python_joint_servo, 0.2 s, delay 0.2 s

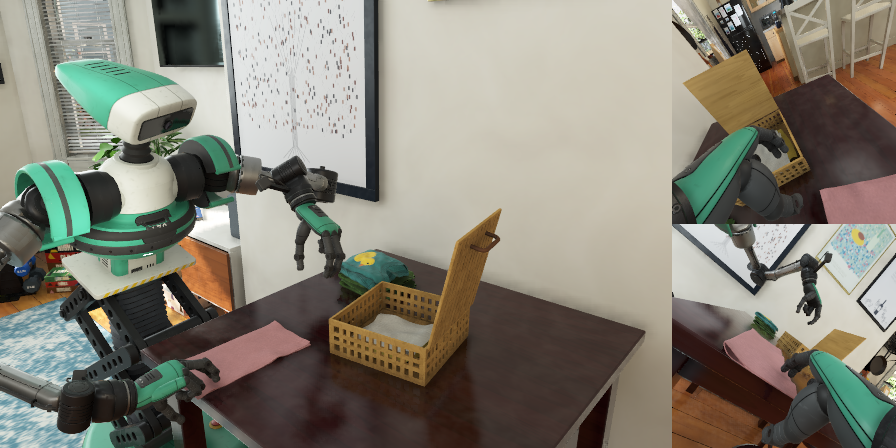R joints 40 59 -42 92 140 -57 -95, 495 -160 734, 10 60 -79, 10 79 61, 80, tips 15 -1 125, 24 94 126, 7 94 125, -10 40 66, -21 39 59. L joints 81 54 -55 123 54 -84 71, 544 127 913, 5 -23 -97, -99 -10 -3, 60, tips 15 -9 124, 24 -84 125, 6 -84 125, -10 -40 66, -21 -39 60. Torso joints 139. Camera 1264 -603 1352, -63 71 -32, 75 66 -3
right.servo_j([0.701, 1.027, -0.738, 1.606, 2.440, -1.001, -1.654])
right.gripper.move(0.080)
right.move_thumb(0.015, -0.001, 0.125)
right.move_index(0.024, 0.094, 0.126)
right.move_middle(0.007, 0.094, 0.125)
right.move_ring(-0.010, 0.040, 0.066)
right.move_little(-0.021, 0.039, 0.059)
left.servo_j([1.419, 0.940, -0.959, 2.151, 0.950, -1.464, 1.231])
left.gripper.move(0.060)
left.move_thumb(0.015, -0.009, 0.124)
left.move_index(0.024, -0.084, 0.125)
left.move_middle(0.006, -0.084, 0.125)
left.move_ring(-0.010, -0.040, 0.066)
left.move_little(-0.021, -0.039, 0.060)
torso.move(0.139)

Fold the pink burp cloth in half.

right.servo_j([0.692, 1.009, -0.742, 1.590, 2.431, -1.000, -1.670])
left.move_little(-0.021, -0.039, 0.059)
